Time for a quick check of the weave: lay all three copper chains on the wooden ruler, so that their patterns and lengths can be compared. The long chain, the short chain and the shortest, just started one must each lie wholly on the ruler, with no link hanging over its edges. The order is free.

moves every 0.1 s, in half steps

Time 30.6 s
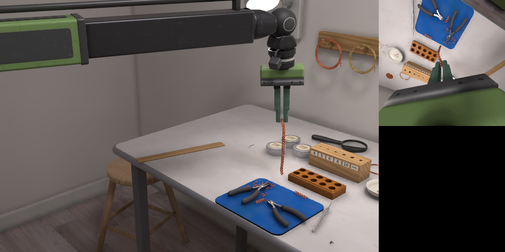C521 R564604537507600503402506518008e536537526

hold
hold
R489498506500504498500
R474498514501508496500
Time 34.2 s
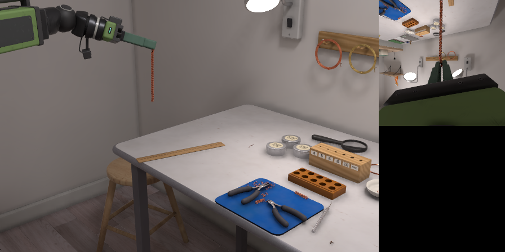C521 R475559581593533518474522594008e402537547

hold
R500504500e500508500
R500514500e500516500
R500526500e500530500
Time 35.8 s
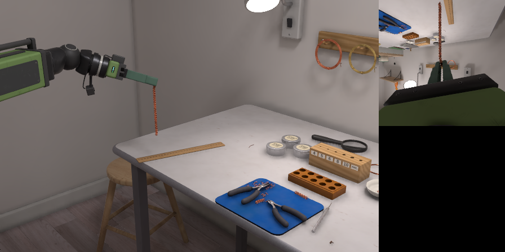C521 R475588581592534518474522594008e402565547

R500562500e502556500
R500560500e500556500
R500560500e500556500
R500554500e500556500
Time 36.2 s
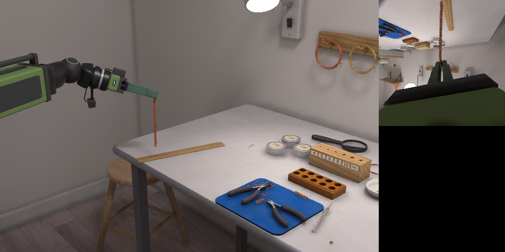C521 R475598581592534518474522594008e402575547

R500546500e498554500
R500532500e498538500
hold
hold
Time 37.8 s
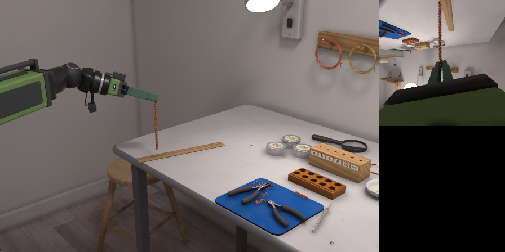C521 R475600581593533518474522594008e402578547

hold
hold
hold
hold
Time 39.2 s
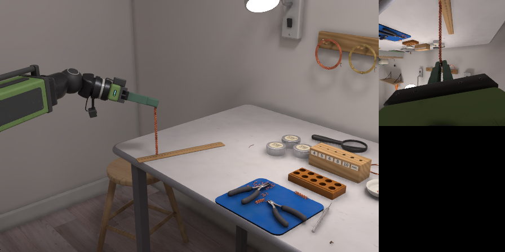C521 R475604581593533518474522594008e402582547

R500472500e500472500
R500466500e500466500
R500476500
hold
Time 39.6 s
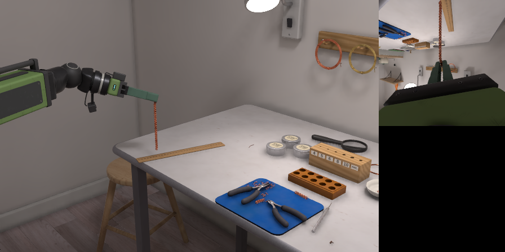C521 R475599581593533518474522594008e402577547

hold
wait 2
R498500498
hold
hold
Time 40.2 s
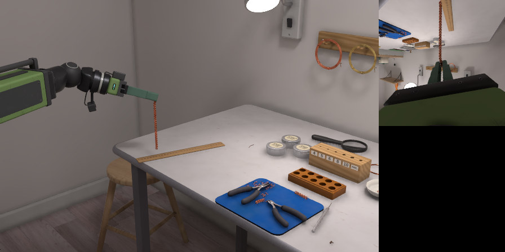C521 R475599581593533518474522594008e401577547

hold
hold
hold
R500504500
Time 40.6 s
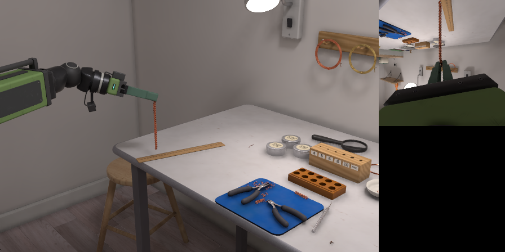C521 R475599581593533518474522594008e401577547

R500514500e500514500
R502526500e500528500
R502532500e500534500
R500524502e500526500
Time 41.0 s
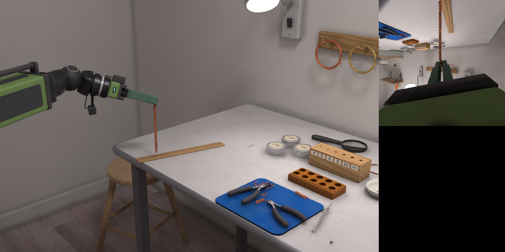C521 R475603581593533518474522594008e402581547

hold
hold
hold
hold
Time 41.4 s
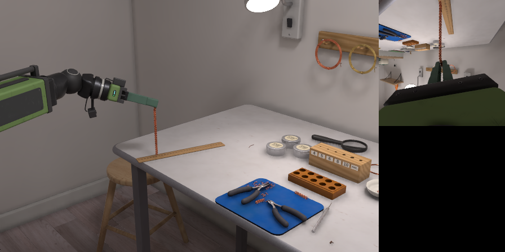C521 R475604581593533518474522594008e401582547

hold
R508500511508494501500
R519504523516488504500
R532510529521482511500
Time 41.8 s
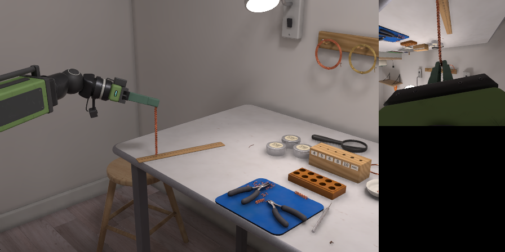C521 R476604583592533522471518594008e403582546

R542518529524480516500
R555526526521482519500
R563536528515486522500
R572548533504492525500
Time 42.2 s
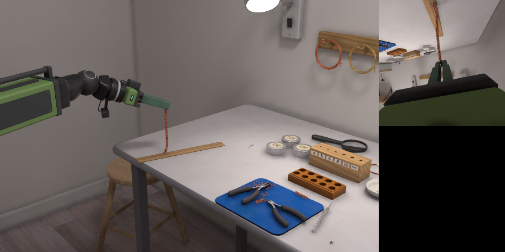C521 R485608587585539535461503592008e414582543

R577558538494496527500
R581566539487498530500
R579570536485500532500
R574570533485500534500
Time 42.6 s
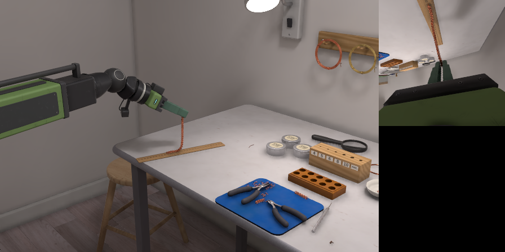C521 R498619594577555534459501591008e432582551

R566570530485500534500
R559566527485498534500
R551564524485500534500
R543560521485500534500
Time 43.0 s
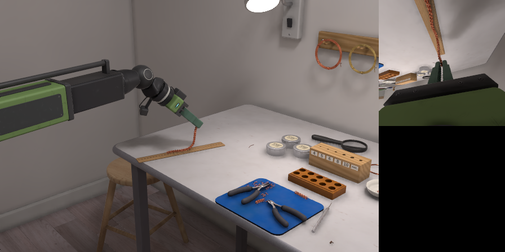C521 R509630599564571529459501591008e450582561

R538556518485500534500
R532552515485500534500
R526548512485500534500
R523544510485500534500
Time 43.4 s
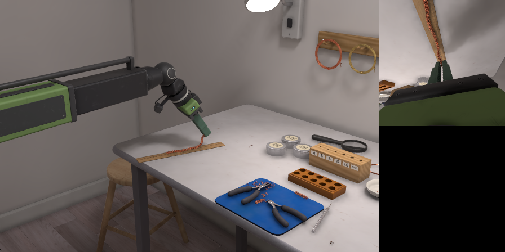C521 R515639601548585521459501591008e466582569

R519540507485500534500
R517534509485500534500
R517530509485500534500
R517526507485500534500
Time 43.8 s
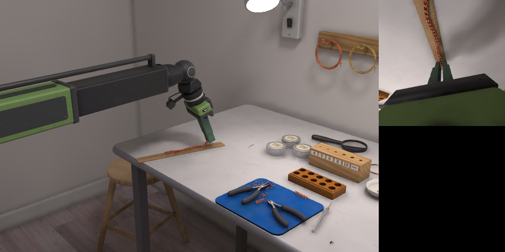C521 R518645603530595513459500591008e480582577

R517522507485500534500
R517514509488500528500
R517510509491500521500
R517504509494500513500
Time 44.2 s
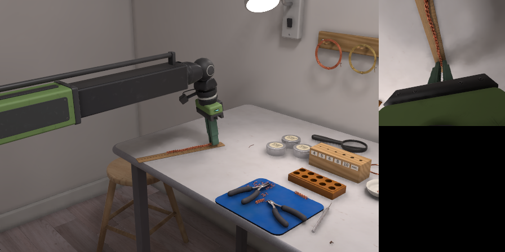C521 R521649604513599506459500591008e494582583

R517502507
R515500506501500504500
R512500504506500503510
R508500503506500503508
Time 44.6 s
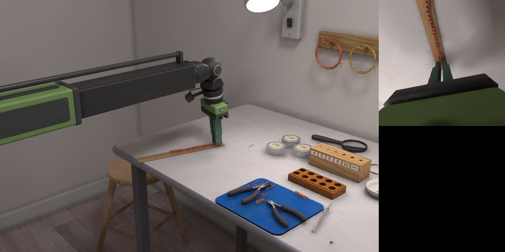C521 R524649605509599506458499591012e499582585

hold
hold
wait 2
R500494500
R500482500e500482500
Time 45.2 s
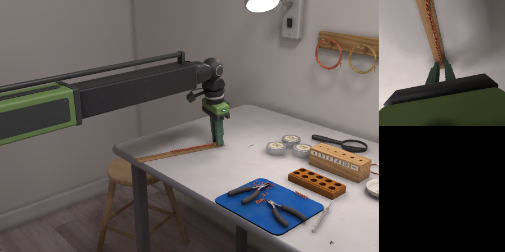C521 R524649605508599507458497591016e500582584

R500466500e500466500
R500454500e500454500
R500454500e500456500
R500468500e500468500
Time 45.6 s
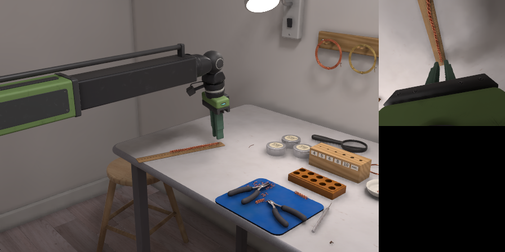C521 R524642605508599507458497591016e500576584

hold
hold
hold
R508502487500506502500
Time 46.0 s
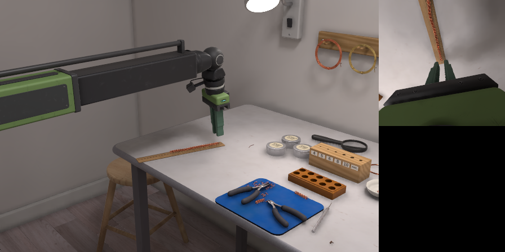C521 R524640605508599507458497591016e500574584

R517502468499514504500
R536502433497528506500
R553500403497540508500
R567500381495550509500
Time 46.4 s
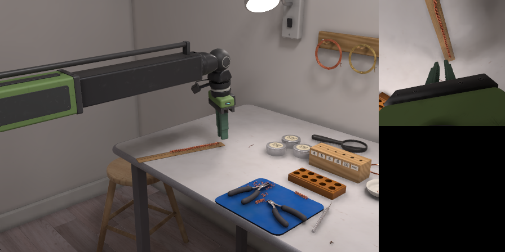C521 R529641596506600505471497596016e506574577

R570500373497556510500
R570502369497558508500
R571500367497558506500
R573500365497556504500
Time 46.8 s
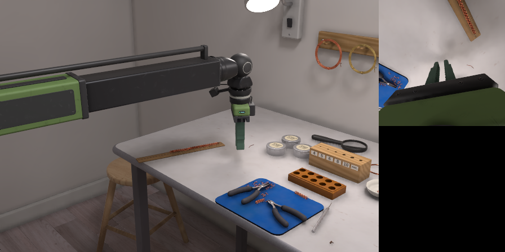C521 R541641574502600502505498600016e519574559

R573500367498556502500
R573500367500556500500
R573500367500558500500
R573500367500558498500
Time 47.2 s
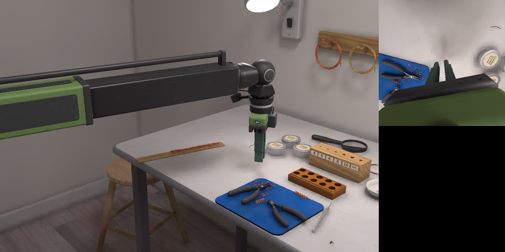C521 R554641551502600501538498593016e530574539

R573500367503558496500
R571498367503556492500
R570498369503556492500
R562498384503550492500
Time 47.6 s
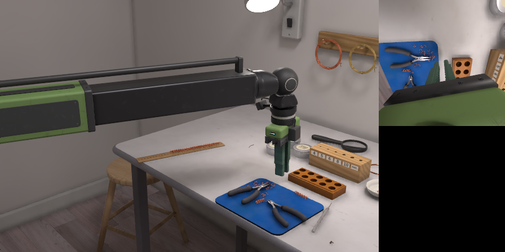C521 R566641528505600502566495575016e539574519

R553498403503542492500
R537498431503530492500
R525498453503520494500
hold
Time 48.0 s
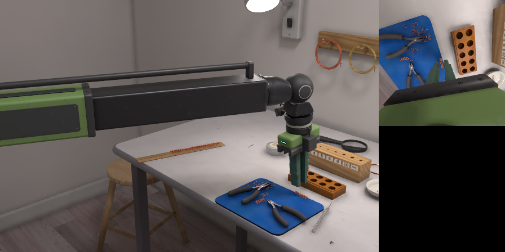C521 R573641514509600503580491559016e543574506

R505500491
hold
hold
hold
R500504500
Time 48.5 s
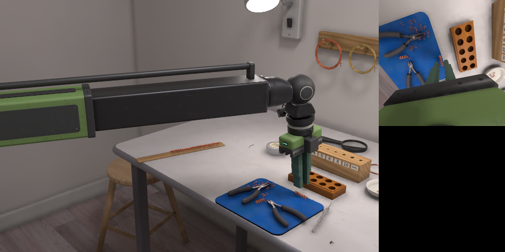C521 R574641513510599503581490558016e543574505

R500518500e502518502
R500534500e502534502
R500546500e502546502
R500544500e502544502
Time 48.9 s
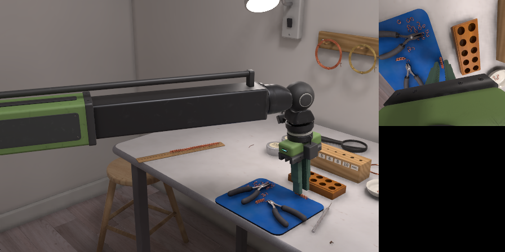C521 R574646513510599503581490558016e543578505

R500530500e502530502
hold
hold
hold
R500500500500500500497
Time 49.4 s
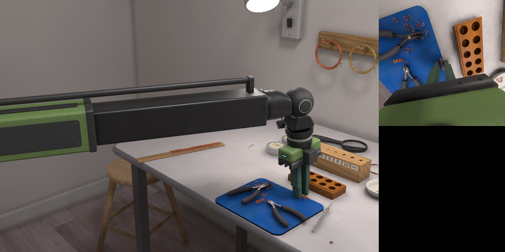C521 R574649513510599503581490558016e543582505

hold
hold
R500500500500500500497
hold
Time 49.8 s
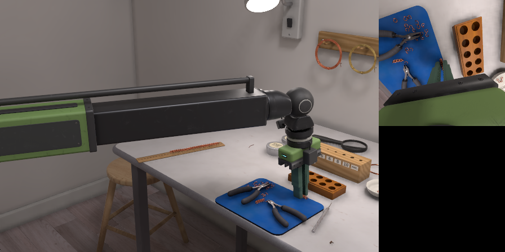C521 R574649513510599503581490558010e543582505

R500500500500500500497
hold
hold
hold
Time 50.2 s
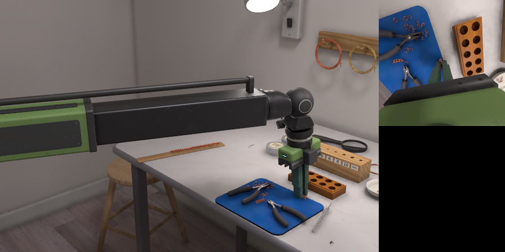C521 R574649513510599503581490558008e543582505

hold
hold
R500498500
R500486500e502488502
R500470500e502470502
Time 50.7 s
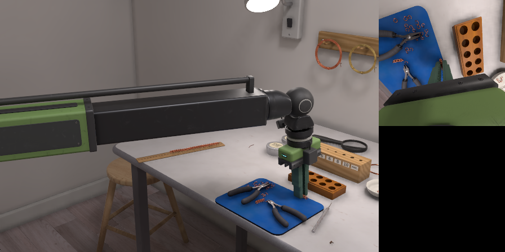C521 R574648513510599503581490558008e543582505

R500456500e502456502
R500454500e502454502
R500464500e502466500
hold
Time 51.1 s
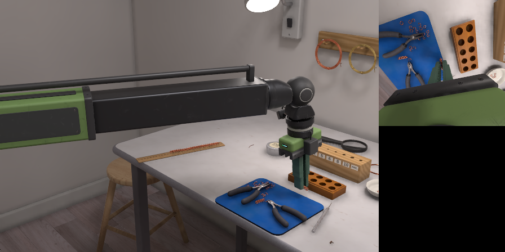C521 R574641513510599503581490558008e543575505

hold
hold
hold
hold
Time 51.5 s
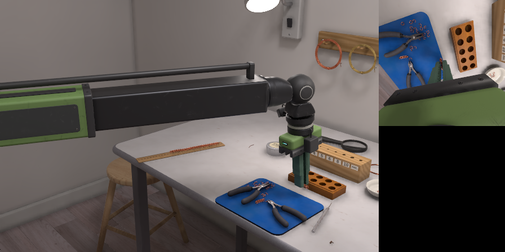C521 R574640513510599503581490558008e543574505

hold
hold
hold
hold
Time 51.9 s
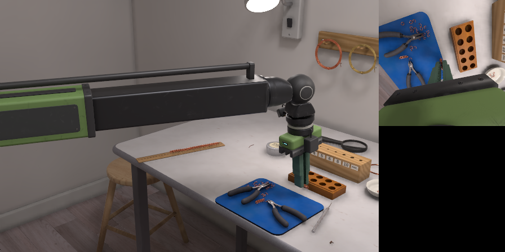C521 R574640513510599503581490558008e543574505

hold
hold
hold
hold
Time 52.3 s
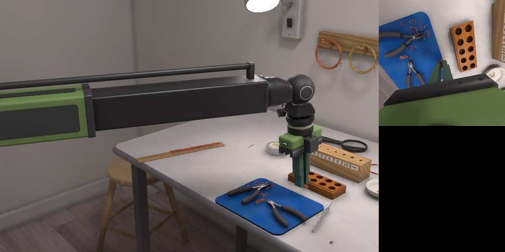C521 R574640513510599503581490558008e543574505

hold
hold
hold
hold
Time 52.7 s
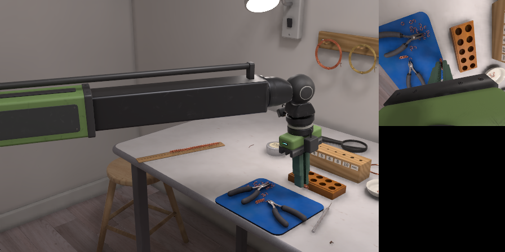C521 R574640513510599503581490558008e543574505

hold
hold
hold
hold
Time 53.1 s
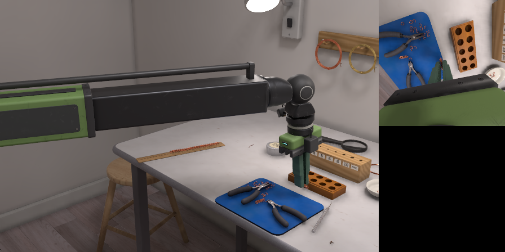C521 R574640513510599503581490558008e543574505

hold
hold
hold
hold
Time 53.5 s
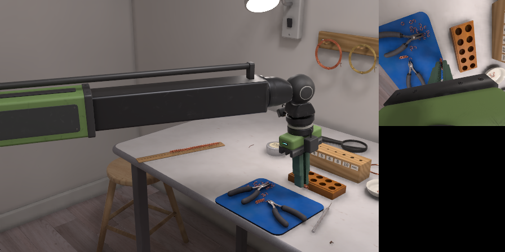C521 R574640513510599503581490558008e543574505

hold
hold
R489502508497496504500
R470502522497488510500
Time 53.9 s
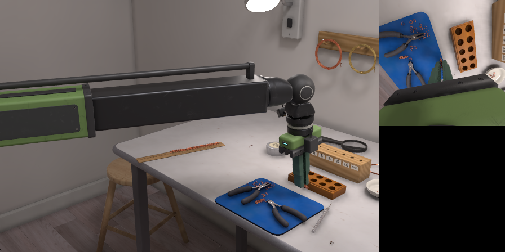C521 R574641513510600503581491558008e543574505

R439502545494476513500
R409502565494464515500
R387500580494454513500
R378500587497450508500
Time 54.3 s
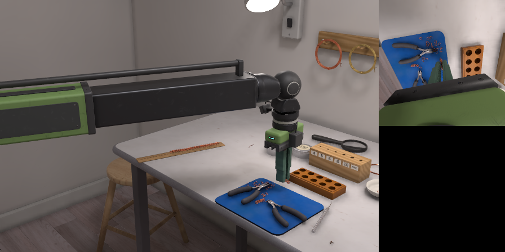C521 R560641523502600500569499572008e536574515

R373500588499450504500
R373500590500450502500
R373500590500450502500
R375500590500448502500
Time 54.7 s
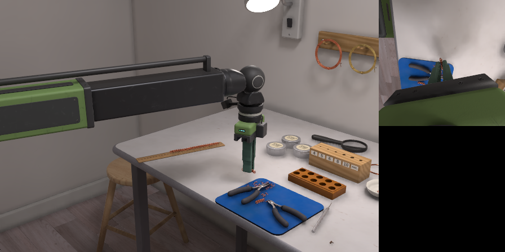C521 R539641538500600499545500589008e516574528

R375500588502448500500
R375500588502450500500
R373500588500450502500
R373500590500450502500
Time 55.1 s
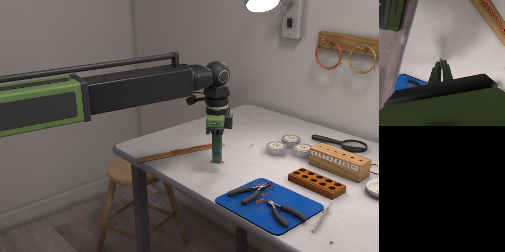C521 R517641554501600500516500599008e496574541

R373500590500450502500
R375500588502450500500
R375500588502448502500
R378500587500450502500
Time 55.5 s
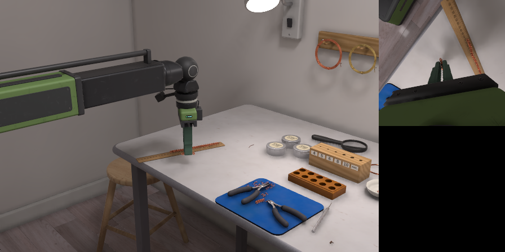C521 R496641569501600500485500599008e476574553

R389500578500456502500
R407500565500464500500
R434500547502474500500
R457500532502482502500
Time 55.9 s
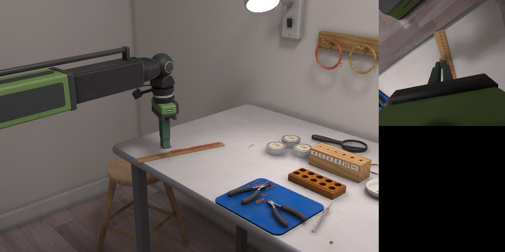C521 R479641581501600500463501593008e461574563

R477500517
R491500507500496502500
hold
hold
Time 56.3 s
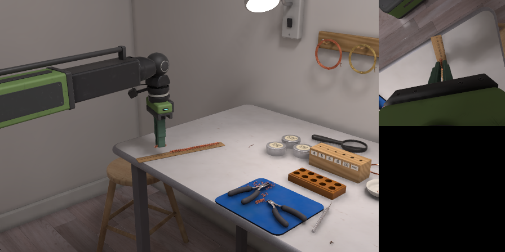C521 R476641583500600500459500591008e459574565

hold
R500504500
R500518500e498518498
R500534500e498534498
R500544500e498544498
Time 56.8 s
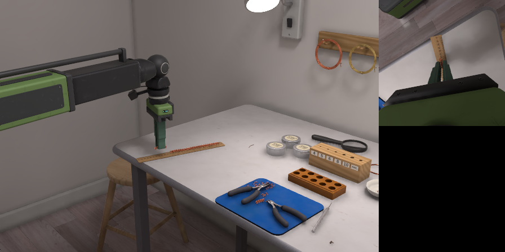C521 R476643583500600500459500591008e459576565

R500542500e498542498
R500528500e498528498
hold
hold
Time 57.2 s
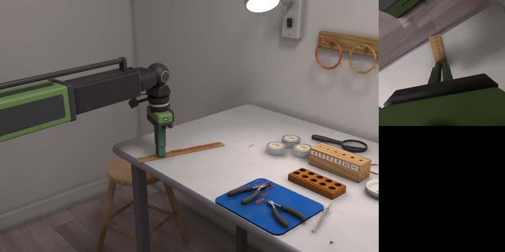C521 R476649583500600500459500591008e459582565

hold
hold
hold
R500500500500500500507
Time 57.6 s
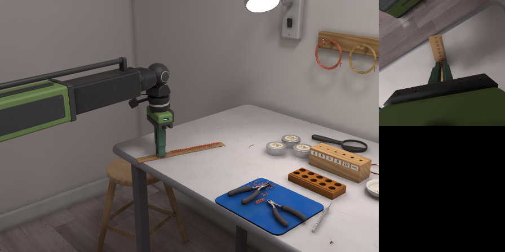C521 R476649583500600500459500591008e459582565

hold
hold
hold
hold
